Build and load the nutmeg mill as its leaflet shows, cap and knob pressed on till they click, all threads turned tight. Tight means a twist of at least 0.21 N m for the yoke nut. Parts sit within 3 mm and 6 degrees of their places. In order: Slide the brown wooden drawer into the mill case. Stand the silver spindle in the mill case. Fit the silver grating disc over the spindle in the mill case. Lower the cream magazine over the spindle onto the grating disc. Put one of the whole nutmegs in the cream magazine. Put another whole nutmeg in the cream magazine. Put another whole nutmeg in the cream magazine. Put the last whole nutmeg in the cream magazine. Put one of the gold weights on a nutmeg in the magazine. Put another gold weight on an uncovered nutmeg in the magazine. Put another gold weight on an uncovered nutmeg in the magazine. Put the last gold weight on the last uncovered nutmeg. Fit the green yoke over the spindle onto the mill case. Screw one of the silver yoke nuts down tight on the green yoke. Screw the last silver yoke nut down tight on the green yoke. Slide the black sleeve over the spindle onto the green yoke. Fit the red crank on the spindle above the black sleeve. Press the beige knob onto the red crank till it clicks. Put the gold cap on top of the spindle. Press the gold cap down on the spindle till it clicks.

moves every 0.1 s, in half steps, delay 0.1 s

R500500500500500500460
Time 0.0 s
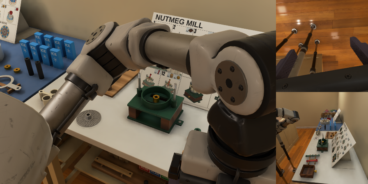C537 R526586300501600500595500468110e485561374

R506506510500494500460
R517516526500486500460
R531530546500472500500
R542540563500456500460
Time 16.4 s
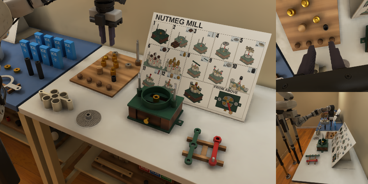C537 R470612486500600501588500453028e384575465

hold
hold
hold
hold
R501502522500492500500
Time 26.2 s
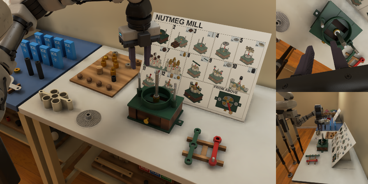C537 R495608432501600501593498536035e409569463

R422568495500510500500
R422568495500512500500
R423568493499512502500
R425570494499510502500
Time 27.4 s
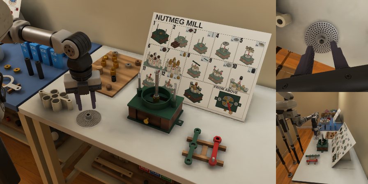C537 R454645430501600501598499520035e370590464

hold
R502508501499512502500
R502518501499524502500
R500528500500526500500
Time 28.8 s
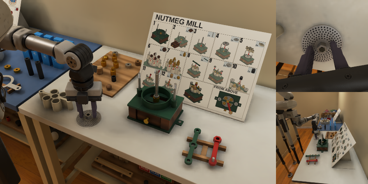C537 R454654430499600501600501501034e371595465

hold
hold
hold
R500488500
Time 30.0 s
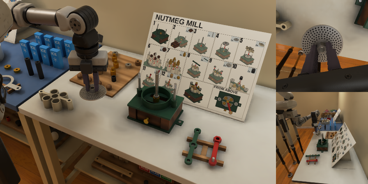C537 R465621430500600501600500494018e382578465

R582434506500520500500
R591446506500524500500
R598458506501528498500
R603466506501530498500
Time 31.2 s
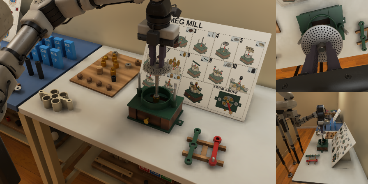C537 R513605433501600500589499454018e430572460

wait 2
R500502500
R499504497
R499508497
R500510500
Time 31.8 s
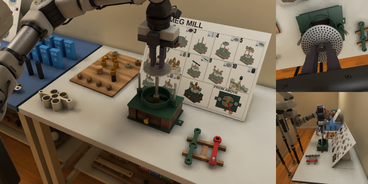C537 R513606433501600501589499454018e429572460

R500510500
R500510500
R500510500
R499512502
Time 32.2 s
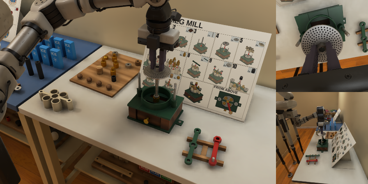C537 R513609433501600500589499454018e429574461

R500512500
R500510500
R500508500
hold
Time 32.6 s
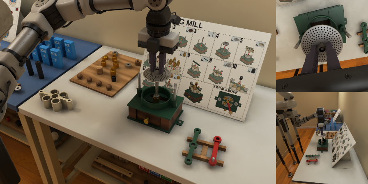C537 R513611433501600501589499454018e429575461

R500502500
hold
hold
R500500500
R500512500
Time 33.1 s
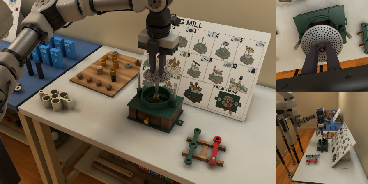C537 R513612433501600501589499454018e429575461

R500528500
R500544500
R500554500
R500556500
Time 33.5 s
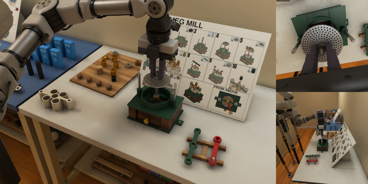C537 R513619433501600501589499454018e429579462

R500552500
R500542500
R500528500
R498514499
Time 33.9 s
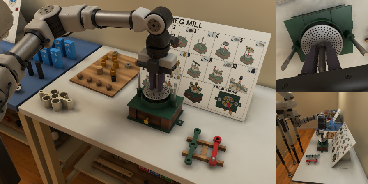C537 R514629433501600501589499454018e428584464

hold
hold
hold
R500498500499500502513
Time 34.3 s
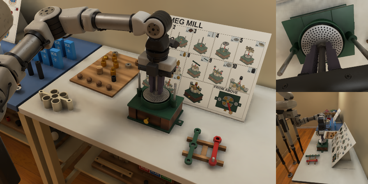C537 R513631433501600501589499454018e428584464

hold
hold
hold
hold
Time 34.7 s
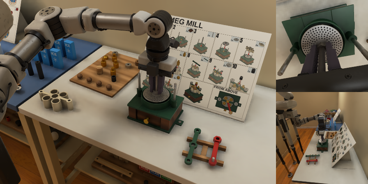C537 R513630433500600500589500454029e428584464

hold
R500490500
R502470501
R502444501
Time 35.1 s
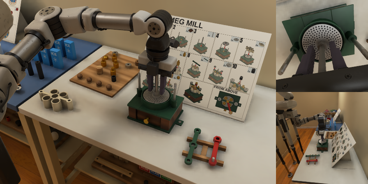C537 R513629433500600500589500454031e429582463

R499420502
R494406503
R485402505502496501500
R461428508502486501500
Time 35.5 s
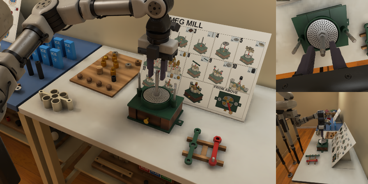C537 R512611434500600500589500454031e428573461

R428476514500474500500
R405516517500464500500
R401534517499456502500
R403540516499450502500
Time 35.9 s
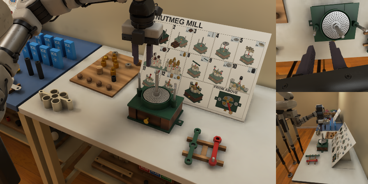C537 R496607436500600501597500474031e410572464

R403544516500446500500
R402544518500444500500
R403542516497442501500
R403542516497440501500
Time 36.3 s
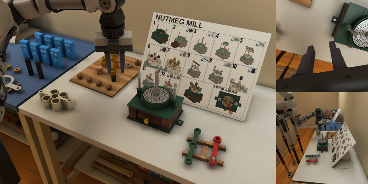C537 R475617440500600501599500515031e386574465

R405542517499440502500
R405542517500440500500
R405542517500442500500
R403542516499446502500
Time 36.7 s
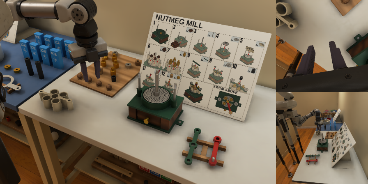C537 R454626444500600500582499557031e362577458

R405542517499448502500
R408542516500454500500
R409540515500460500500
R421536513501468503500
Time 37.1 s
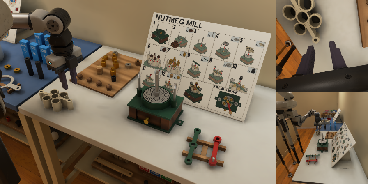C537 R433636448500600500555500583031e340583444

R438528511501478503500
R461518508500488500500
hold
R497500501
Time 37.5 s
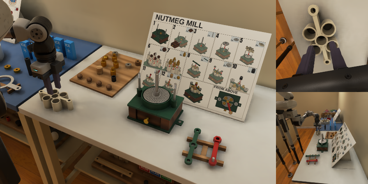C537 R421641450500600500542500591031e332585436

hold
R500500500
R500500500500500500540
R500500500500500500540
R500500500500500500540
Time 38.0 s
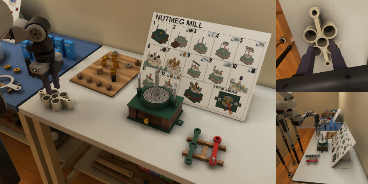C537 R421641450500600500543500590031e332585437

R500500500500500500540
R500500500500500500540
R500500500500500500530
hold
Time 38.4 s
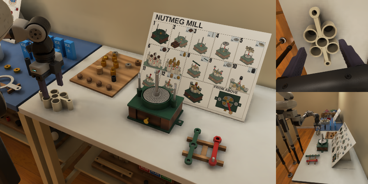C537 R421641450500600500543500591071e332585437

hold
hold
hold
R500508500
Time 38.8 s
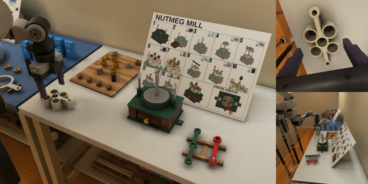C537 R421641450500600500543500590083e332585437

R500520500
R500534500
R500544500501500503500
R500544500
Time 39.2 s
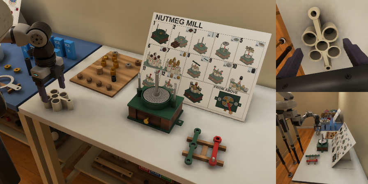C537 R421648450499600500542500591083e332588438

R502534501500500500500e501522505
R500520500e499520502
R500508500
hold
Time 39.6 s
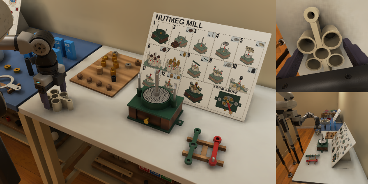C537 R421653450499600500543500591083e332591438

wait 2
R500500500500500500460
R500500500500500500460
R500500500500500500460
hold
R500500500500500500460
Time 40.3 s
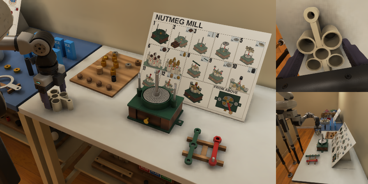C537 R421653450499600500543500591066e332591438

R500500500500500500490
R503490499500500500490
R510472499500500500490
R528456495
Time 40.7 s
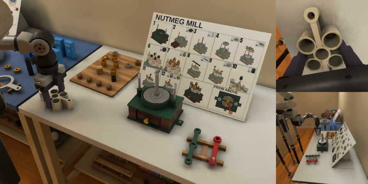C537 R422651450499600500542500591064e333590439

R554448490
R577446486500502500500
R584446486
R587446485
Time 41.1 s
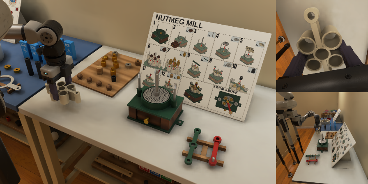C537 R435640447499600500543500590064e347582450

R588444483
R588444483500502500500
R587446485
R589446486501502498500
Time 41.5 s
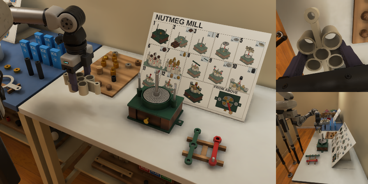C537 R454628444499600500544500590064e368572459

R589446486
R587444485501502498500
R588444483e594486513
R588444483500502500500e600502514
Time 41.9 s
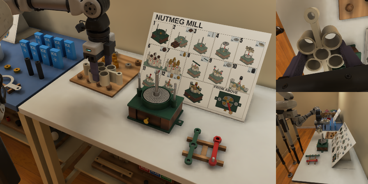C537 R474616440500600501545499589064e389566462

R589446486500504500500e599494504
R589446486e594476489
R588446483
R591454483
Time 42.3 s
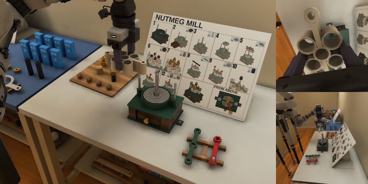C537 R493603437500600501547500588064e410562461

R595466483501502498500
R581498487
R554544490
R526568494
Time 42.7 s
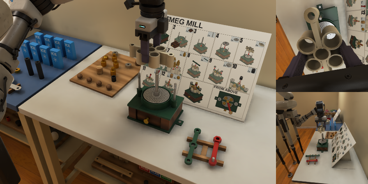C537 R511600433500600501548499588064e427562457

R508564498
R500540500
R499516502
hold
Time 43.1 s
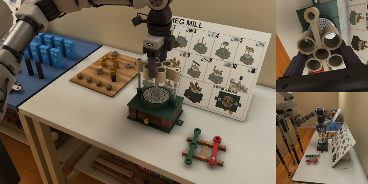C537 R514611433501600501548499588064e427566458

hold
hold
R498500499
R498502499
R498506499498500499500
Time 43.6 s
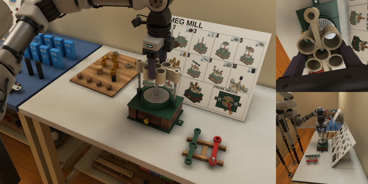C537 R513611433501600501548499588064e427566458

R500510500
R500510500
R500510500
R500510500
